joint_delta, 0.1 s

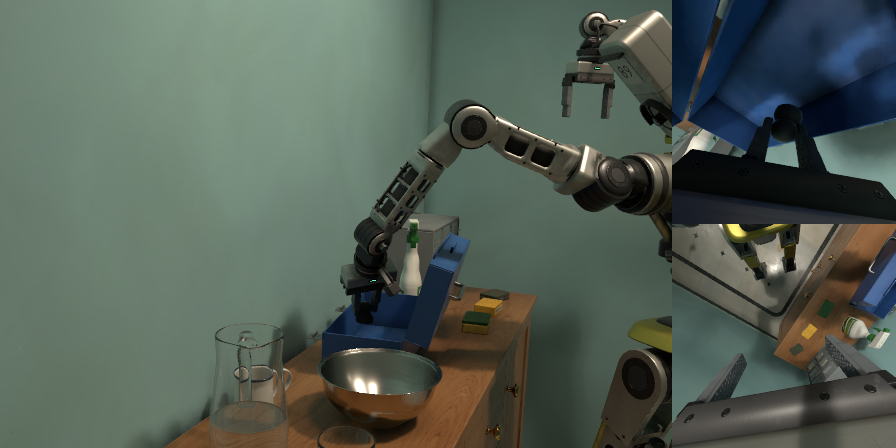R joints 154 2 -114 65 -25 104 -122, 341 15 554, 0 0 -100, 0 100 0, 110. L joints -28 119 -49 83 -143 -38 -104, 314 606 114, 49 -16 -86, 9 99 -14, 32. Torso joints 456. Camera -985 1195 526, 92 -36 -16, -36 -93 3

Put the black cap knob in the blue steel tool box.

R501499500498500502500500 L423455568474520524467495 T499
